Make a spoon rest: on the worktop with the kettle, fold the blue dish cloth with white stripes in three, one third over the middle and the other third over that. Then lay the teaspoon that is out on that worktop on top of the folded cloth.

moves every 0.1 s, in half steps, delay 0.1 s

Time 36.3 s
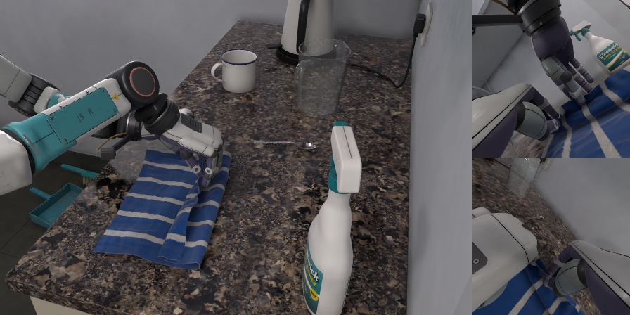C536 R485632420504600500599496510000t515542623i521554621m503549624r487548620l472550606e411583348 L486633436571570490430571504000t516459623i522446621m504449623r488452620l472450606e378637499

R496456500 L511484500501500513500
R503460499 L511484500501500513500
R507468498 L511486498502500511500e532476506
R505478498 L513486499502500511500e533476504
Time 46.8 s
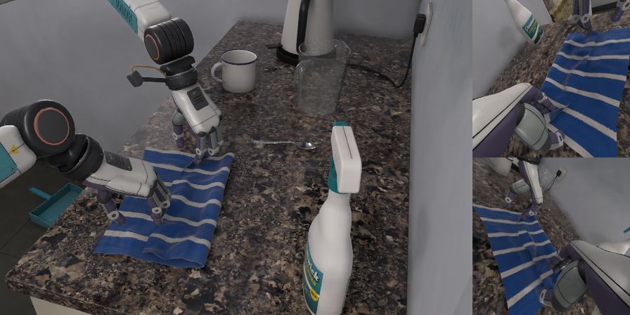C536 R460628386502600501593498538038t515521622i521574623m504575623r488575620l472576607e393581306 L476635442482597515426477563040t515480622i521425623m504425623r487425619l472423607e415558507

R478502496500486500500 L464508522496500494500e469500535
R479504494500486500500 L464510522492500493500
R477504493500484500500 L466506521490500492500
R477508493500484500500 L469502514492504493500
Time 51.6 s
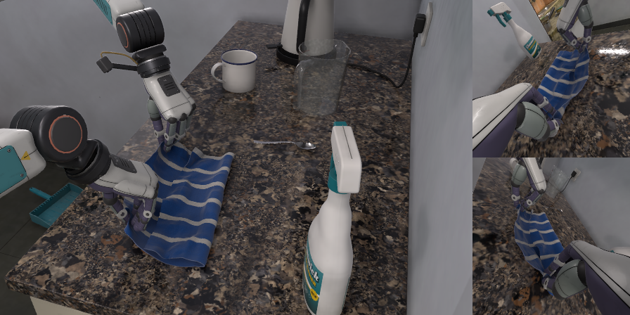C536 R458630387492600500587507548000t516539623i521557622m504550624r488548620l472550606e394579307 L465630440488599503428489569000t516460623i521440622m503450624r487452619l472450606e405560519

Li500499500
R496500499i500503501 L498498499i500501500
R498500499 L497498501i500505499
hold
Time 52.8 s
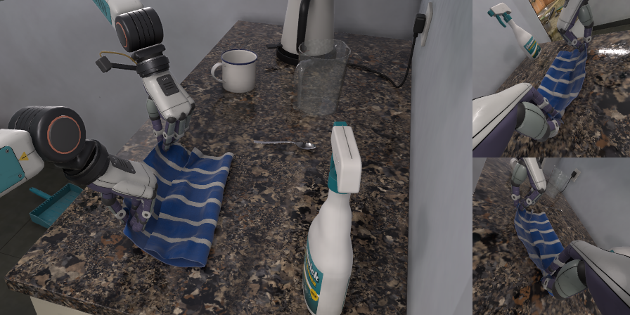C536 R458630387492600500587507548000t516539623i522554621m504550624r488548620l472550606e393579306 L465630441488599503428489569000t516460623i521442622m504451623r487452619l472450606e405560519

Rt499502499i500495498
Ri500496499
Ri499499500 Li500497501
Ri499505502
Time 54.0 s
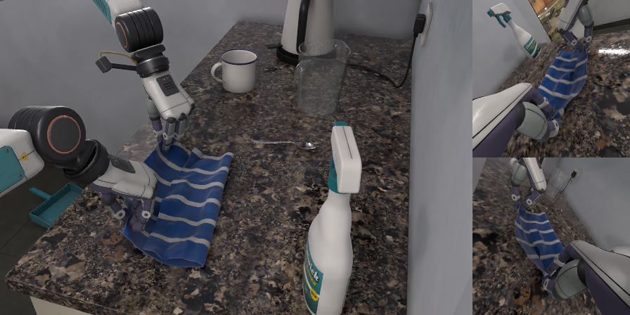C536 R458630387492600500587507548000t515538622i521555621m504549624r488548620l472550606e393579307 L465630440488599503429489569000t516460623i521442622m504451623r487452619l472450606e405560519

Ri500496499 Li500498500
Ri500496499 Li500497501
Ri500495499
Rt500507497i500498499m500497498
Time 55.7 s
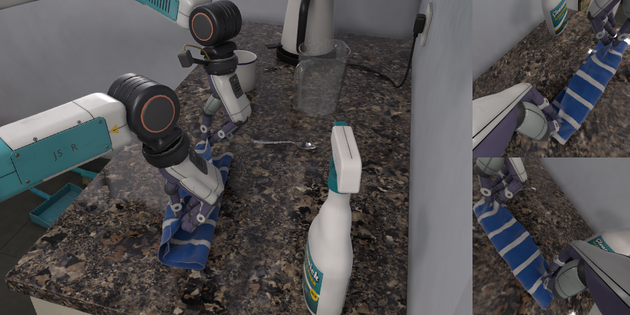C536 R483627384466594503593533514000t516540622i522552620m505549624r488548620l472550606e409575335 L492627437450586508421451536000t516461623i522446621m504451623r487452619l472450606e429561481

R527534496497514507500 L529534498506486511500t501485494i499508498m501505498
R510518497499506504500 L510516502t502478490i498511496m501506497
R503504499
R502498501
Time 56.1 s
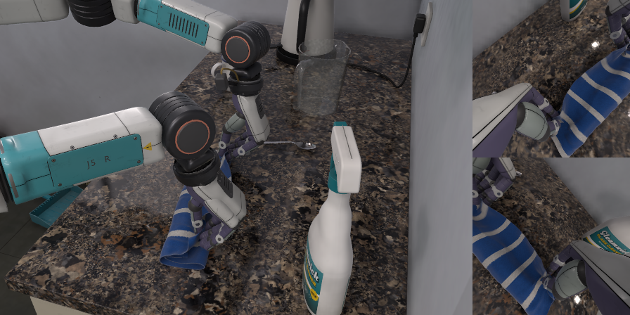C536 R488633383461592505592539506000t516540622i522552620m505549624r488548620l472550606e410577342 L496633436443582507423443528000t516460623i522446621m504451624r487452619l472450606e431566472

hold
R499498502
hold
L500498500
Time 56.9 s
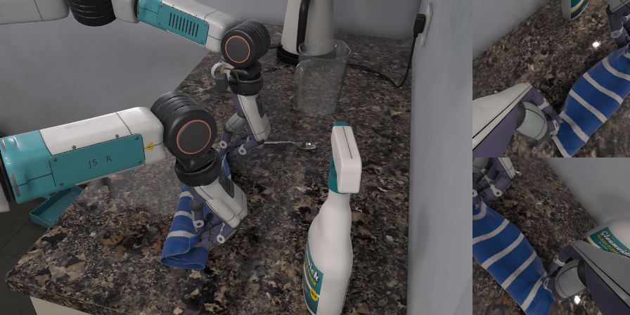C536 R489633383461592505592538506000t516540622i522552620m505549624r488548620l472550606e410577342 L497633436443582507422444528000t515460623i520446621m504451623r487452619l472450606e431566472

R500500500l501499500
Rt501515493i499493498m500495497r500502500l500502501 Lt502483492i500509497m500504497r500498500l499498500
Rt500503497i499502500m499506499r499510501l498509502 Lt501495496i501499500m499493499r500493501l499493501
R500498500500502496500t499491499i500512502m499516499r500517500l499515502 L500498500500500496500t500509499i500489502m500486501r500485501l500483502
R502496501499502491500t499487500i499515502m500514500l500516501 L502498501498500489500t500513500i500487502m500484501r500482500l500485501
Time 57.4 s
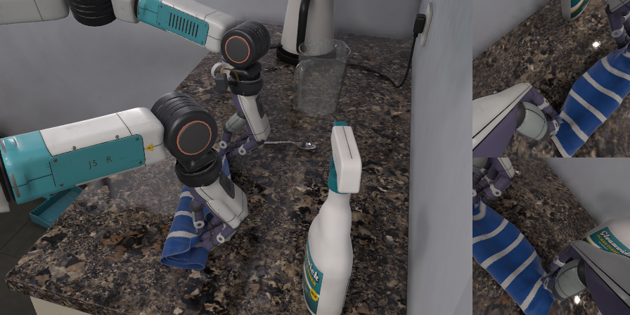C536 R489633383462592505592538506000t516540621i522554621m504553623r487554620l471555607e410577341 L497633436444582507422444528000t515460622i521444621m504447623r487448620l471445607e431565473

R504496500498500484500t499486502i499513502m500513500l501510500 L504494500498498478500t500514501i500489501m500487500l501492500
R504494500496500477500t500493501i499506500m500506500r500506499l502504500 L504492500496498471500t500507500i500495500l500493500e484472554
R499492502497500473500l501503500 L499490497495500468500t500502500m500497499l501496500e479468556
R499490504499500474500 L497490497494500466500e479470556
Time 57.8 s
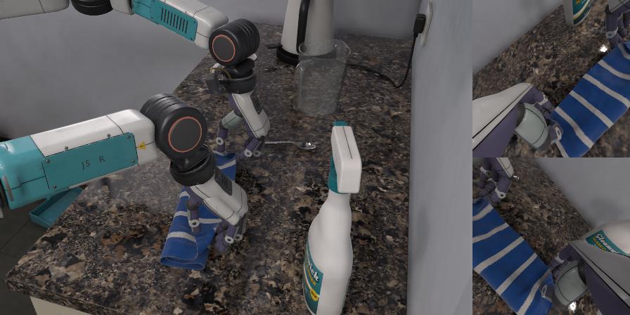C536 R490633383472596503596528505026t515527622i521568623m504568623r488566620l472568608e409577337 L498633437456590505415456528026t515473622i521432623m504432623r487432620l472433608e429562481

R492488505499500476500l500502500 L492490493494500466500
R485482511497500475500l499502500 L484486492496500466500l500499500
R476480519497500473500e488486465 L475480488495500468500e472482549
R471488521499500476500 L468482488493500467500e471496553
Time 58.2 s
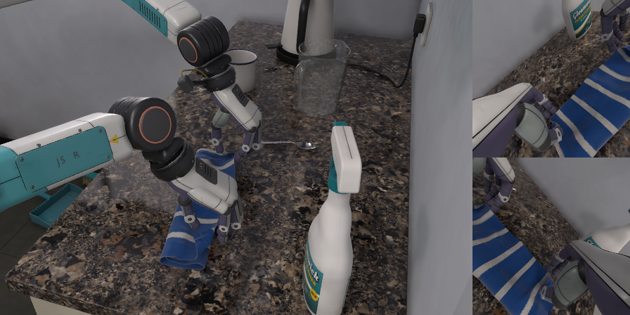C536 R489630384491600502600509505027t515527622i521569623m504568623r487569619l472571608e406576328 L497631435480598502406480529027t515473622i521432623m504432623r487432620l473429608e423555492

R475508516499500480500l500501500 L469502492495500468500l500499500e476510546
R480528512499500485500 L472520496496500473500e482520536
R485536507500500489500 L478532496495500479500e488524525
R491532501500500494500 L487536501497500486500e494524515
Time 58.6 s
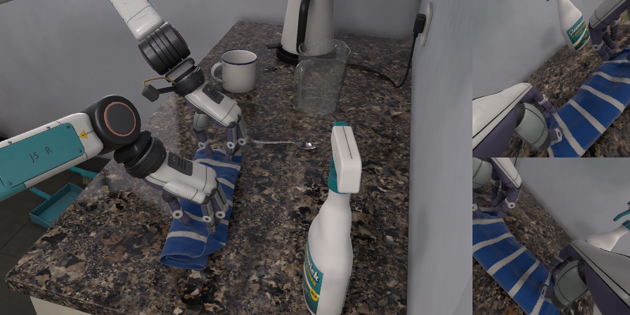C536 R485632388507600501600493505027t515527622i521569623m504568623r487569619l472572608e404576322 L492631433503600498405504530026t515473622i521432623m504432623r487432620l472428608e418557502

R504520489500500496500 L505526508
R515514478 L521514519
R529506464 L539506528
R538500452 L550502538
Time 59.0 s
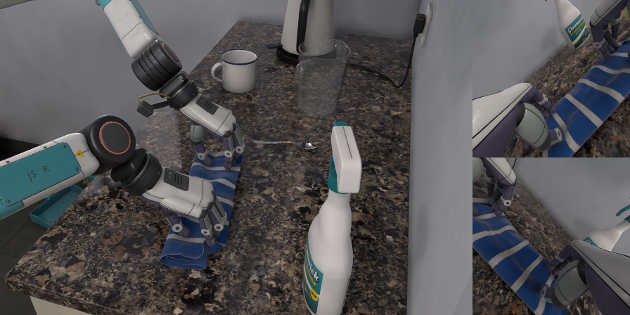C536 R485637386511599500599489505027t515527622i521569623m504568623r487569619l472572608e403580321 L493637434510599497405510530026t515473622i521432623m504432623r487432620l472428608e418560504

R545496444e499490497 L555496540e501510496
R543492444 L554490542e503512497
R538472450 L550474538
R530460460 L542460531
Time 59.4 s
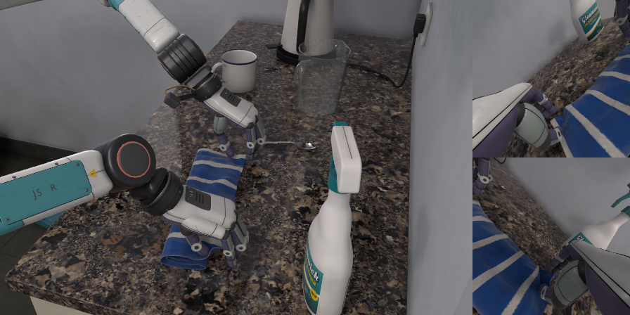C536 R494636375511599500599489505027t515527622i521569623m504568623r487569619l472572608e402579320 L504636443509600497405510530026t515473622i521432623m504432623r487432620l472428608e418562503

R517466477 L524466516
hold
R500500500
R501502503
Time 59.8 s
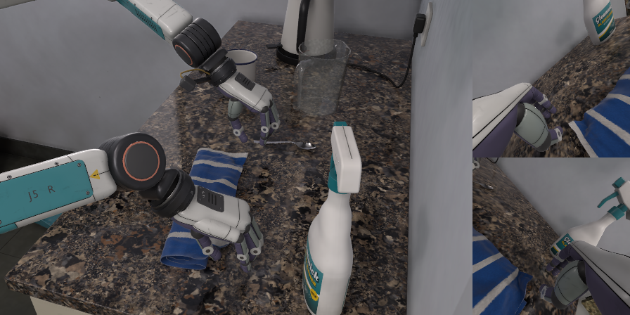C536 R498631369511599501599489504027t515527622i521569623m504568623r487569619l472572608e402576319 L510631447509599497405510530026t515473622i521432623m504432623r487432620l472428608e419561502

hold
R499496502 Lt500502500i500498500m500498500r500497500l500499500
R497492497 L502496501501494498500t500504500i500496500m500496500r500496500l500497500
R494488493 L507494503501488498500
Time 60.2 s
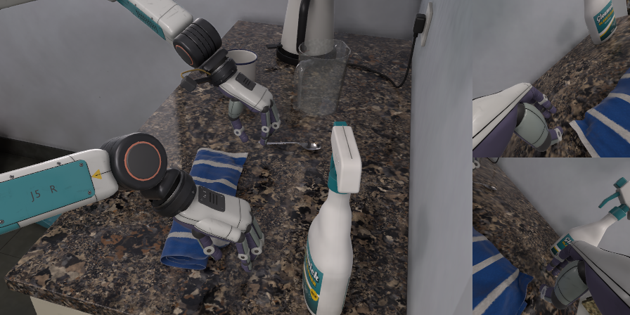C536 R499631369511599500599489505027t515527622i521569623m504568623r487569619l472572608e402576320 L510631447510599497405510530027t515473622i521431623m504431623r487431620l472428608e419561502

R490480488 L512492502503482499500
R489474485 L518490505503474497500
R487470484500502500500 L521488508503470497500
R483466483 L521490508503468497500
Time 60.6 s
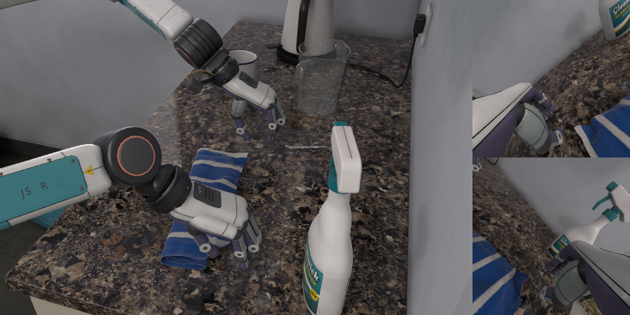C536 R497626366511599500599489504027t515527622i521569623m504568623r487569619l472572608e400574316 L513629449512599500402511514034t515477622i521428623m504428623r487428620l472425608e421560499

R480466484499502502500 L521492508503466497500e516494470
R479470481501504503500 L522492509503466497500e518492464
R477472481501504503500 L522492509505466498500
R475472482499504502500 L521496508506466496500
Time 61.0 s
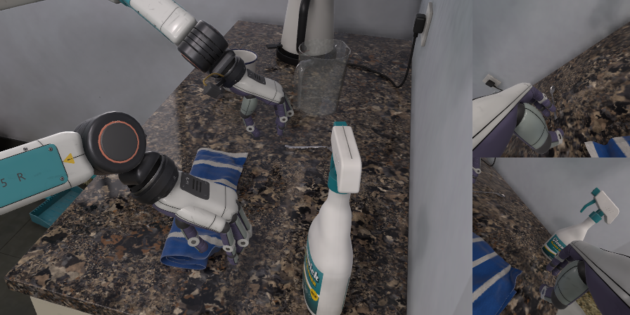C536 R493620363510599500599490502027t515527622i521569623m504568623r487569619l472572608e398571312 L518628450512599505401513492034t515477622i521428623m504428623r487428620l472425608e424559493

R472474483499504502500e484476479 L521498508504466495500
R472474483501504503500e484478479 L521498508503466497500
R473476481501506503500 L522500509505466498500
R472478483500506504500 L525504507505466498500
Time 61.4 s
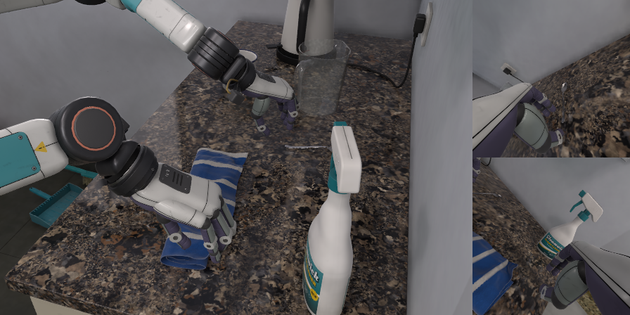C536 R488615359509600500600491499027t515527622i521569623m504568623r487569619l472572608e394567307 L522627452513599511407516467034t515477622i521428623m504428623r487428620l472425608e428560484

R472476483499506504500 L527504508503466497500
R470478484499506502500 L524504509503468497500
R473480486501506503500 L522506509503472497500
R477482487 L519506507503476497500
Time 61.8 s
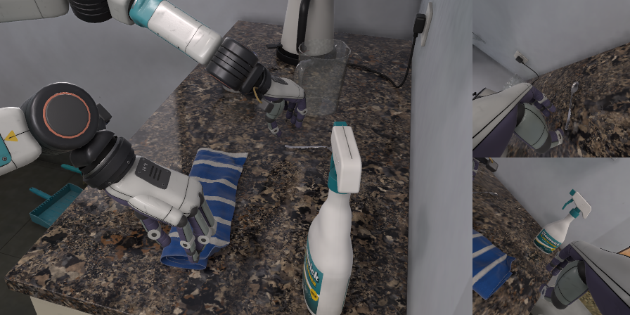C536 R481610355507600500600493494027t515527622i521569623m504568623r487569619l472572608e390565302 L528628455510598517418518445034t515477622i521428623m504428623r487428620l472425608e431565471

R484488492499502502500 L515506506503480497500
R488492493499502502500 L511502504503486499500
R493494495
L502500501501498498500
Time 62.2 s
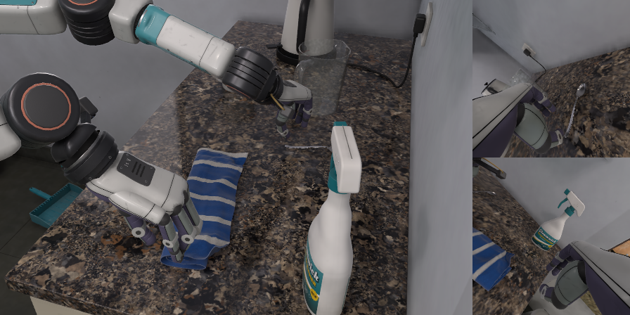C536 R478608353506600500600494492027t515527622i521569623m504568623r487569619l472572608e388563300 L532630456509598520428520434034t515477622i521428623m504428623r487428620l472425608e433571459

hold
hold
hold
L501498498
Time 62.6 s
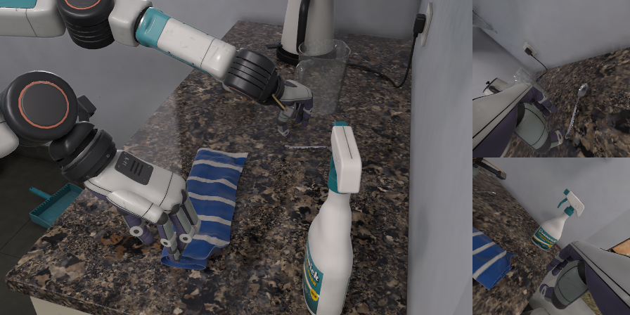C536 R477607353505600500600495492027t515527622i521569623m504568623r487569619l472572608e388563300 L532630457509597520429521433034t515477622i521428623m504428623r487428620l472425608e433571458

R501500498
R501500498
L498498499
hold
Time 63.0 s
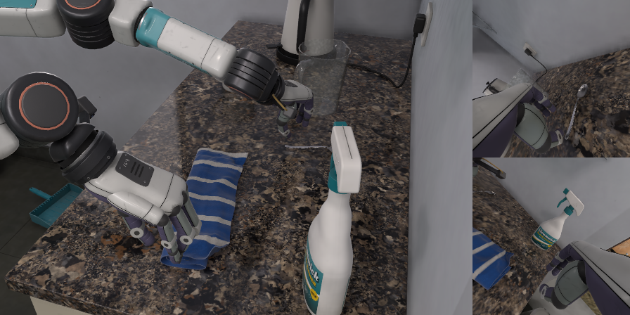C536 R478607353505600500600495492027t515527622i521569623m504568623r487569619l472572608e388563300 L532630456509597520428521433034t515477622i521428623m504428623r487428620l472425608e433571458

hold
hold
L501514498496500499500t500497500i500502500m500503500r500503500l500503500
L500530494494502498500t500495499i500501500m500501500
L500536494496502500500t501490498i500504500m500502500
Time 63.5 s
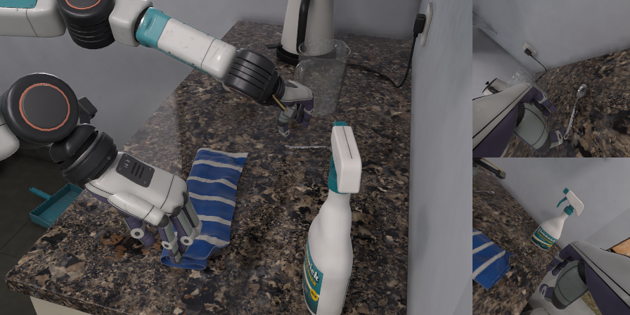C536 R478607353505600500600495492027t515527622i521569623m504568623r487569619l472572608e388563300 L532632456510598519429520433032t515476622i521429623m504429623r487429620l472427608e433573458

L501530498t500499500i500501500m500502500
L499524497498500499500t500498500i500501500m500501500
L500514500t499504501m500501500
L499508502
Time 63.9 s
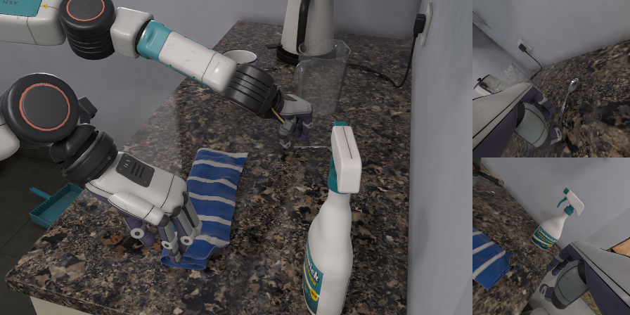C536 R478607353505600500600495492027t515527622i521569623m504568623r487569619l472572608e388563300 L532638455510598517428519433026t515471621i521431623m504431623r487431620l472428608e433577457

hold
hold
Lt500499500i500502500m500503500r500505500l500505500
Lt500497501i500504500m500504500r500506500l500506500
Li500504500m500504500r500506500l500506500
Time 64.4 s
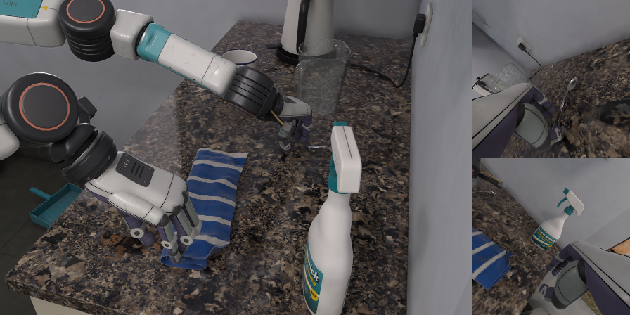C536 R478607353505600500600495492027t515527622i521569623m504568623r487569619l472572608e388563300 L532639455510598516428519433025t515471621i521431623m504432623r487432620l472430608e433577457

Lt500497500i500504500m500504500r500506500l500505500
Lt500496500i500504500m500504500r500506500l500505500
Lt500496500i500505499m500504500r500506500l500504500
R502500501 Li500505499m500504500r500506500l500504500
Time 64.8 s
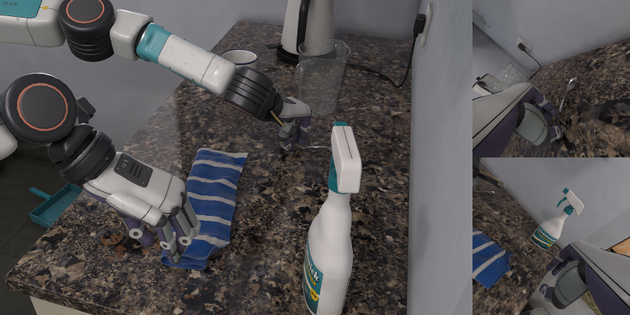C536 R477607353505600500600495492027t515527622i521569623m504568623r487569619l472572608e388563300 L532639454510598516428519433016t515467622i521436623m504437623r487440620l472437608e433577457

Lt500497500m500504500r500506500l500504500
L499500502t500497500i500501500m500505500l500505500
Lt500496500m500505500l500505499
Lt500496500m500505500
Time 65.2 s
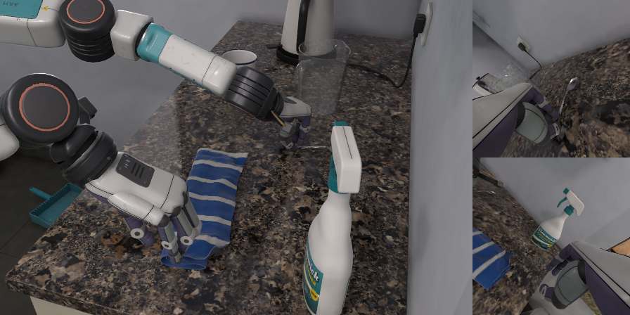C536 R478607353505600500600495492027t515527622i521569623m504568623r487569619l472572608e388563300 L532639455510598516428519433007t515463622i521441622m504442623r487447620l472443608e433577457

Lt500496500i500503499m500505500
Lt500496500i500504499m500503500
R498498499 L499498497t500496500l500499500
Li500498501
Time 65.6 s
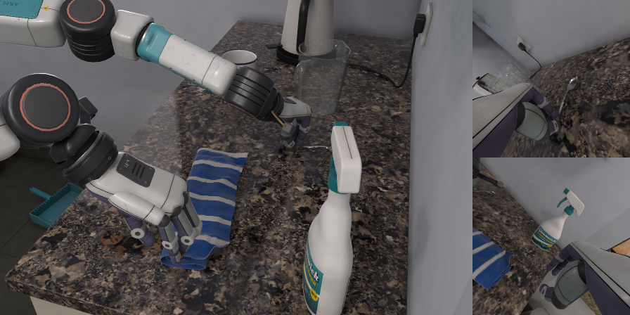C536 R478607353505600500600495492027t515527622i521569623m504568623r487569619l472572608e388563300 L532639455510598517428519433000t515458622i521443621m504448623r487448620l472446607e433577457

hold
L500500500t500499500i500501500l500499501
Li500504499l500494501
Li500504499
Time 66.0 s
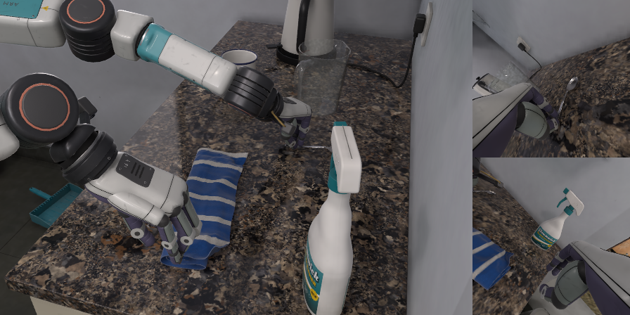C536 R478607353505600500600495492027t515527622i521569623m504568623r487569619l472572608e388563300 L532639455510598517428519433000t515457622i521442622m504448623r487448620l472445607e433577456

Li500504499
Lt500496498i500501499m500502499l501502500
L498502499t501493497i500502499
hold
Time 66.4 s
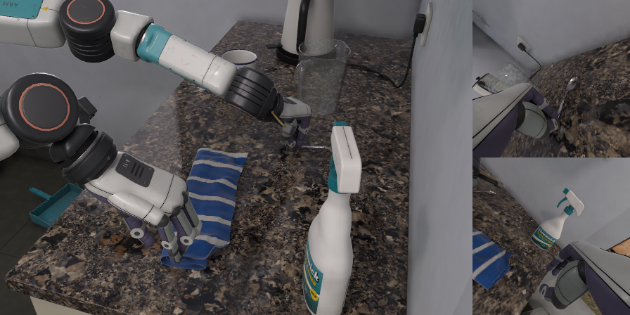C536 R478607353505600500600495492027t515527622i521569623m504568623r487569619l472572608e388563300 L532639455510598517428519433000t515456622i521445621m504449623r487448620l472441608e433577456

Ll500501500
L499502502
hold
L497502503
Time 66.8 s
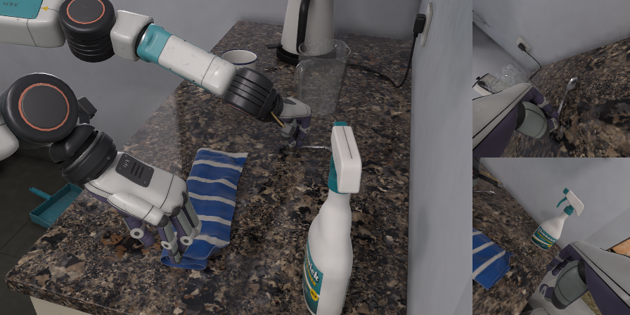C536 R478607353505600500600495492027t515527622i521569623m504568623r487569619l472572608e388563300 L532639455510598517428519433000t515455621i521445621m504449623r487448620l473442608e433577457

L490502505e500484517
L477500509499502502500
R497498501 L462498515500504504500
L452498520500506506500
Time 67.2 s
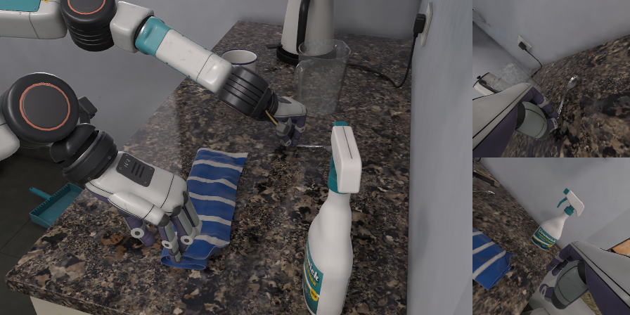C536 R478607353505600500600495492027t515527622i521569623m504568623r487569619l472572608e388563300 L529639456510598517427518434000t515455621i521444621m504449623r487448620l473442608e432574461

L443496519500508506500
L444496517498508506500
L451498516498506506500
L463500512e489480534
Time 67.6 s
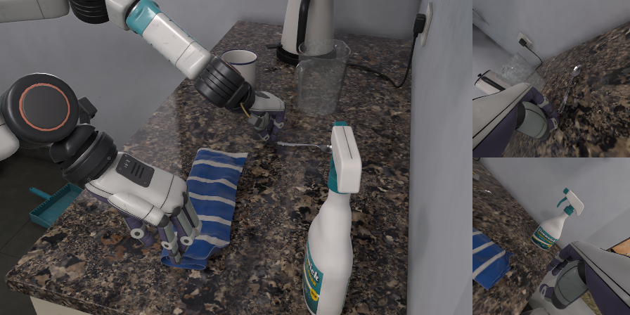C536 R478607353505600500600495492027t515527622i521569623m504568623r487569619l472572608e388563300 L517639460507599516423515438000t515455621i521444621m504449623r487448620l473442608e430566478

L475500510499502502500
L485498507
L492500505499500502500
Lt500497499i500502500
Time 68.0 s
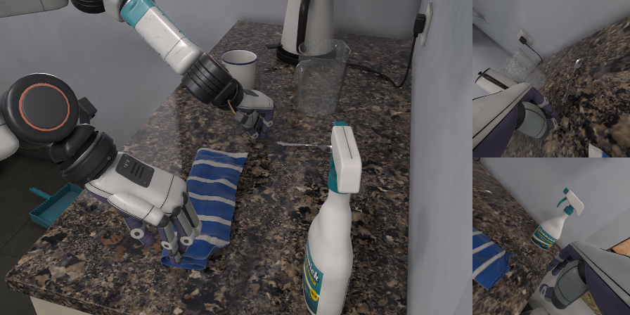C536 R478607353505600500600495492027t515527622i521569623m504568623r487569619l472572608e388563300 L512639462506599515422514439000t515455621i521444621m504449623r487448620l473442608e428563484

L500498500
hold
hold
hold
L502498501
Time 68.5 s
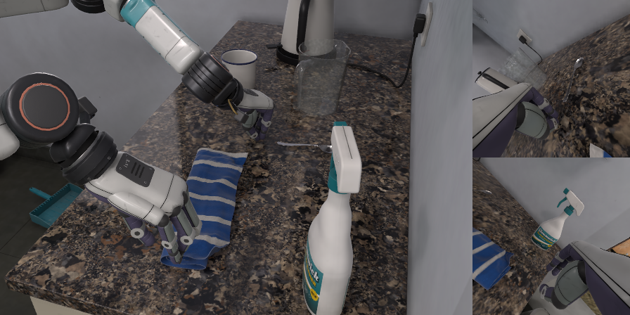C536 R478607353505600500600495492027t515527622i521569623m504568623r487569619l472572608e388563300 L512639462505599515422514439000t515455622i521445621m504449623r487448620l473442608e428563484

hold
hold
hold
L505494498501506498500
L510488495499510497500
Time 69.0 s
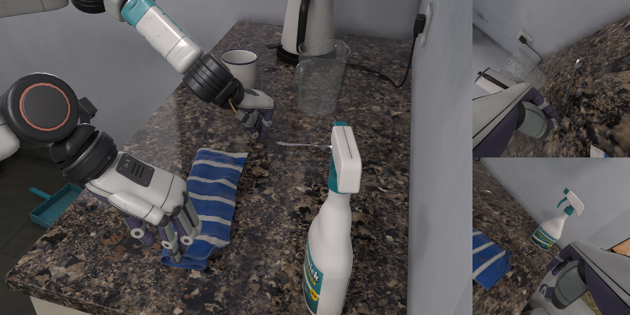C536 R478607353505600500600495492027t515527622i521569623m504568623r487569619l472572608e388563300 L513639462505599515422514439000t515455622i521445621m504449623r487448620l473442608e428563484

L517480494500514496500
L524478492498520493500
L534480489498524493500
L544486487497526492500
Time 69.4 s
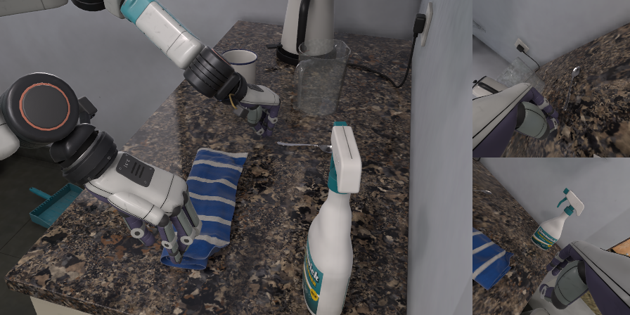C536 R478607353505600500600495492027t515527622i521569623m504568623r487569619l472572608e388563300 L517635460510599514416516448000t515455622i521445621m504449623r487448620l473442608e427562486

L552492481497528492500
R498498499 L555498480497526492500
L551504483498522493500e511520470
L540512490498518493500e509516476
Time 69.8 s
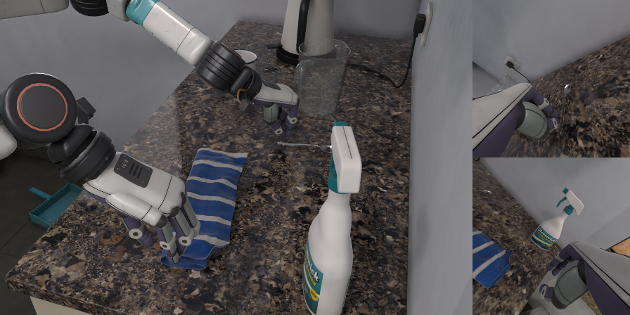C536 R477607352506600500600494492027t515527622i521569623m504568623r487569619l472572608e387563300 L528633456517598509408519465000t515455622i521445621m504449623r487448620l473442608e428565483

L524516494498510495500
L511520498499504497500
L505516498
L500512500
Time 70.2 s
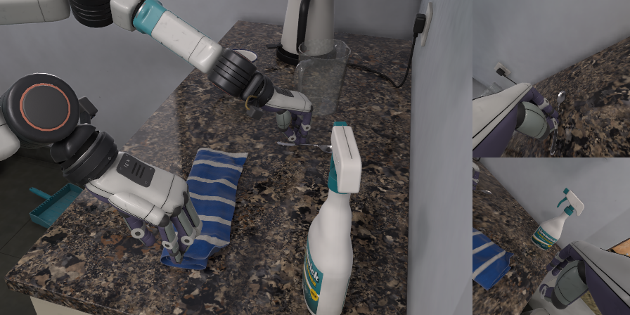C536 R478607353505600500600495492027t515527622i521569623m504568623r487569619l472572608e388563300 L534637455521598506406522473000t515455622i521445621m504449623r487448620l473442608e430569478

L498506499t501495498i499503499
hold
Lr500503500
L499506502r500504500
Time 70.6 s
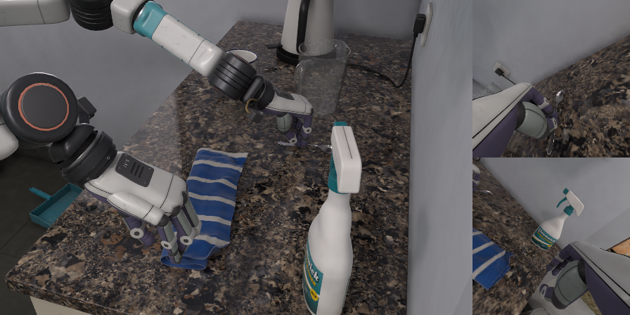C536 R478607353506600500600494492027t515527622i521569623m504568623r487569619l472572608e388563300 L534638454521597506406522473000t515454621i521444621m504449623r487448620l473442608e430570478

L497506501500502500500
L494504504500504500500
L488504508500508500500
L475502514500516500500r500497500
